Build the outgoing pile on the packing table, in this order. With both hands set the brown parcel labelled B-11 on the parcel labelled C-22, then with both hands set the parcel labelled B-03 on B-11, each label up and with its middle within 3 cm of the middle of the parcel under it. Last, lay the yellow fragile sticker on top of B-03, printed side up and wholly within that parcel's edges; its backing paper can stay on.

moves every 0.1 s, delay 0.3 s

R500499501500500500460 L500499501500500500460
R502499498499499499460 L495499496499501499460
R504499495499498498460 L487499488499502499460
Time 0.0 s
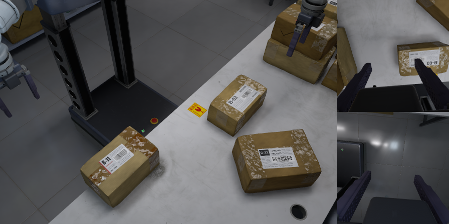C552 R392670391500600500434500425080e395607416 L605670453500600500434500425080e586607470

R506499490498497497500 L476499479498503498460
R509499486497496497460 L466499471496504496460
R512498483496496496460 L459498467496504495460
R512498483496496495460 L457498468496504496460
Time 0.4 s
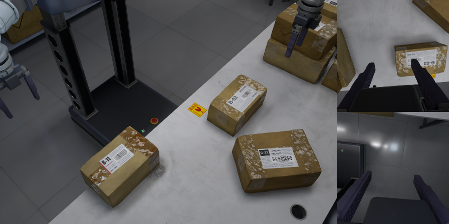C552 R393670390502600499435501424074e395607416 L601670450501600499432500426062e583607469

R513497483496495495460 L456498469495505496460
R513497484496495495460 L455497471495505496500
R514497484496495495467 L455497473495505496500
R514496484497495495500 L455497474495505496500
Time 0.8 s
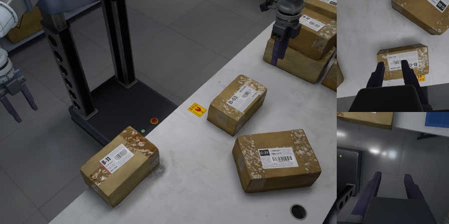C552 R399670381509599493441500419034e396607410 L581670434508599491427500432022e560607460

R515496484497495494500 L453497475495505496500
R515496483496495494500 L452496476495505497500
R515495484496496495500 L452496479495505497500
R516495484497495495500 L451495480495505497500
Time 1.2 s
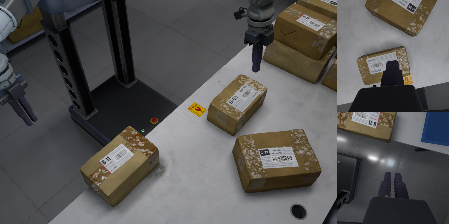C552 R404669375516598490447500415002e396607407 L563669424513598485423501437000e544607456

R516495485497495494500 L451495482495505497500
R517494485497495494500 L450495483495505497500
R518494485497495494500 L449495485494506497500
R518494485497495494500 L448494486494506497500
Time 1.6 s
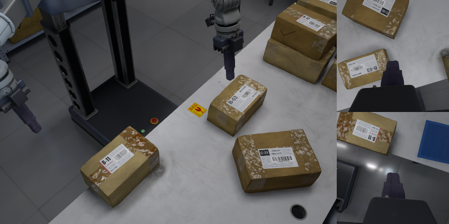C552 R411667366526596486454500411000e397607400 L539667414517595476418500443000e519607452

R518494485497495494500 L448494488495505497500
R518493485497495494500 L448494490495505497500
R519493486498495494500 L449493492494505497500
R520493486498495494500 L448493494494505498500
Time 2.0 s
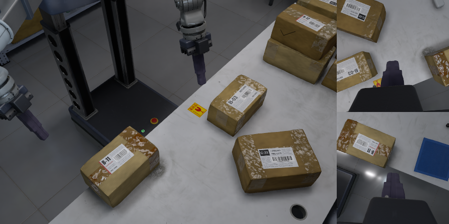C552 R419665359535592485461500408000e399607394 L516665408520592467413501450000e498607453

R519492487498496495500 L450493496495505498500
R518493488498496495500 L455493498495505498500
R515494491498496496500 L464494499496504498500
R511495494499497497500 L473496500497503499500
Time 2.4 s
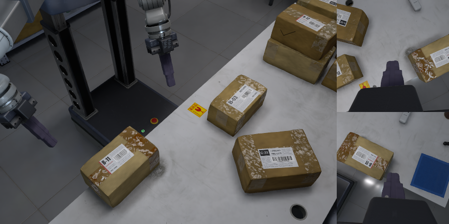C552 R427663353544588485467500406000e401607387 L494663405521588458410501456000e478607456

R507496496499499497500 L483497500498502500500
R503497499 L494498501
R501498501500500500500
hold
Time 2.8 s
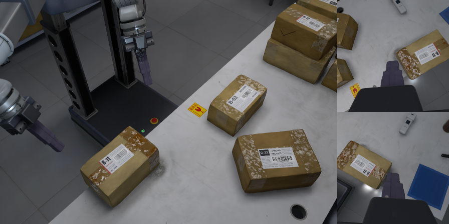C552 R431661349549586485471500404000e402607384 L481661404521586453408500461000e468607459

L501498501500500500500
R501500500 L501500501
R501504501e500505500 L501504501e500505499
R500509501e499511500 L501510500e500511499
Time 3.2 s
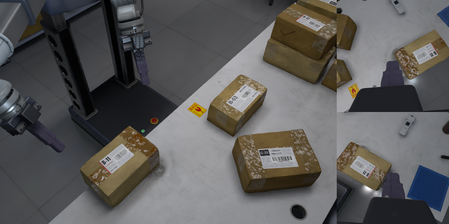C552 R431661349549586485471500404000e402607384 L481661404520586453408500461000e468607459

R500515501e499516500 L501515500e500516499
R501520500e500520500 L500520501e500520499
R501524501e502522499 L500525501e500522498
R501528501e503523499 L501529501e501523495
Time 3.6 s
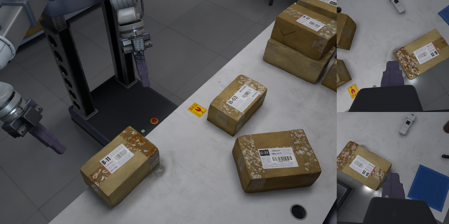C552 R431664349549586485471500404000e402610384 L481664404521586453408500461000e468610459

R500527501e503522499 L501528501e502522496
R500525501e500522500 L501525501e500522499
R500525501e500522500 L500526501e500522499
R501525501e501522500 L500525501e500522499
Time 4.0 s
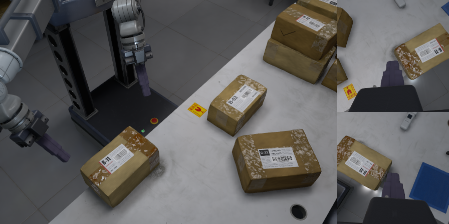C552 R432676349548587486471500404000e403622383 L481676404520587454408500461000e468622458

R501524501e501522500 L501525501e500522499
R501524501e500522500 L501525501e500522500
R500525500e500522499 L501526501e500522499
R500525500e500522499 L500525501e500522499
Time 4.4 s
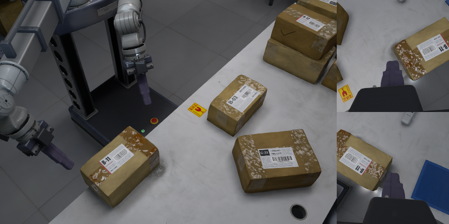C552 R432686349548587486471500404000e403632384 L481686404520587454408500461000e468632458

R501524501e500522500 L500525501e500522500
R501525501e500522500 L500525501e500522499
R500524501e500522500 L501525500e500522499
R500525501e500522500 L501525500e500522499
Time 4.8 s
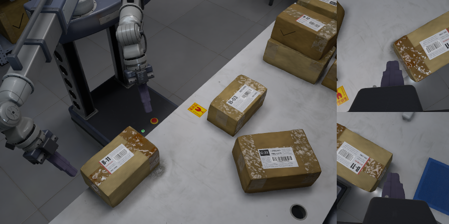C552 R432696349548587486471500404000e403641383 L481696404520587454408500461000e468641458

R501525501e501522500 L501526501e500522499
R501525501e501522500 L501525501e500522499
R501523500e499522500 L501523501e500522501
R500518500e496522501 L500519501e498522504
